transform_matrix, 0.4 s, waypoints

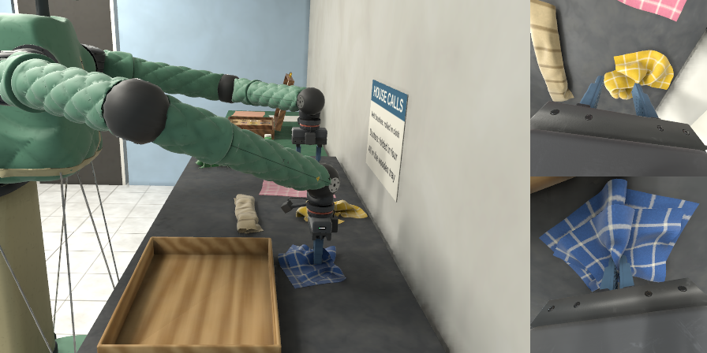R 861 -343 873, 0 -1 -100, -1 100 -1, 6. L 862 55 1013, 0 0 -100, 100 1 0, 51. Base. Camera 720 -1458 1431, 0 96 -29, 100 1 2
right matrix: -1.000 -0.010 -0.003 0.861 -0.010 1.000 -0.006 -0.343 0.003 -0.006 -1.000 0.873; gripper: 0.006
left matrix: -0.006 1.000 0.001 0.862 1.000 0.006 0.004 0.055 0.004 0.001 -1.000 1.013; gripper: 0.051
base: 0.000 0.000 0.000

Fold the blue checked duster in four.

right matrix: -1.000 -0.009 -0.004 0.860 -0.009 1.000 -0.006 -0.343 0.004 -0.006 -1.000 0.903; gripper: 0.007
left matrix: -0.007 1.000 -0.001 0.862 1.000 0.007 0.003 0.055 0.003 -0.001 -1.000 1.014
